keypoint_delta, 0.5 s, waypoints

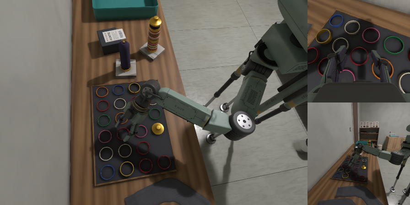R -63 793 214, -44 76 -48, -63 11 77, 68. Base. Camera 841, 9 91 41, 100 -9 0

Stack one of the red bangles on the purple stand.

R498517498498500499498499499 B500500500
